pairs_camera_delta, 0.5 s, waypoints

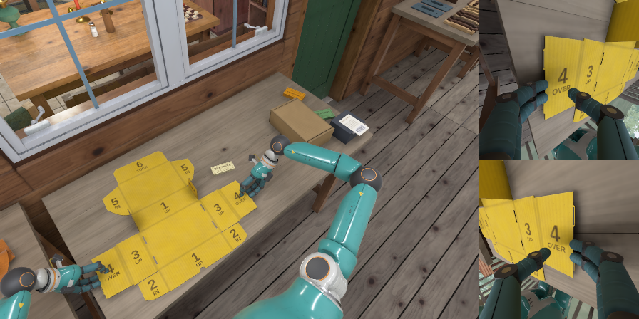R 25 127 1136, -50 76 42, 66 1 75, 29, tips 0 -22 145, 12 24 147, -12 24 147. L -438 364 926, 44 26 86, 69 -71 -14, 30, tips 0 22 145, 12 -25 148, -12 -25 148. Base. Camera 1006, 4 -62 -79

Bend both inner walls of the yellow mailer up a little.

R: position x=-19 y=-14 z=-40 rotation rx=-3.8 ry=-4.9 rz=+3.5 grip=-9 thumb thumb_x=+0 thumb_y=+0 thumb_z=+0 index index_x=+0 index_y=-10 index_z=-2 middle middle_x=+0 middle_y=-9 middle_z=-2 | L: position x=+21 y=-36 z=-22 rotation rx=+3.9 ry=+4.9 rz=-3.2 grip=-9 thumb thumb_x=+0 thumb_y=+0 thumb_z=+0 index index_x=+0 index_y=+9 index_z=-3 middle middle_x=+0 middle_y=+9 middle_z=-3 | base forward=+0 left=+0 turn_left=+0.0
